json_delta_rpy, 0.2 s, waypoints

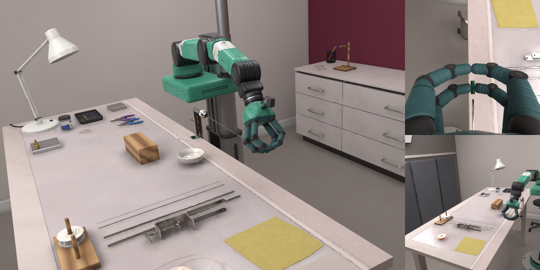R 199 823 93, 12 57 -81, 99 0 14, 0, tips 18 -8 130, 18 5 130, -18 10 131, -18 -10 131. Camera 811 1710 568, -39 -85 -35, -89 45 -10

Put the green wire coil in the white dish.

{"arm": {"position": {"x": 17.7, "y": -31.4, "z": 40.0}, "rotation": {"roll": 0.1, "pitch": 0.0, "yaw": 0.0}, "thumb": {"thumb_x": 0.0, "thumb_y": 1.2, "thumb_z": 0.3}, "index": {"index_x": 0.0, "index_y": -1.7, "index_z": -1.0}, "middle": {"middle_x": 0.0, "middle_y": -2.4, "middle_z": -1.0}, "ring": {"ring_x": 0.0, "ring_y": 2.3, "ring_z": -0.9}}}
